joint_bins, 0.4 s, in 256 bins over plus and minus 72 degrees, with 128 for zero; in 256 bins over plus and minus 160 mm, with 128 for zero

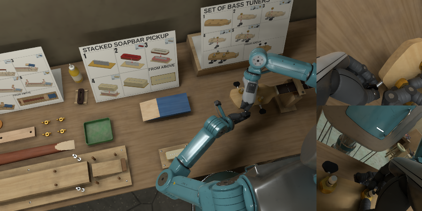R joints 86 8 -88 65 120 -93 -98, 418 -2 153, -3 1 -100, -91 42 3, 10, tips 17 27 106, 19 59 108, 6 44 74. L joints 22 32 -41 126 56 -67 154, 373 -3 132, 18 -98 -7, -6 -8 100, 0, tips 16 -39 124, 25 -55 125, 6 -54 125. Torso joints 359. Base. Camera 55 451 1273, 36 -7 -93, -20 -98 0

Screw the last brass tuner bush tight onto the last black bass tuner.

129 157 123 172 113 182 206 0 129 141 123 130 119 121 128 128 126 128 128 128 128 128 128 128 1 128 128 128 128 128 128 128 128 128 128 128 128 128
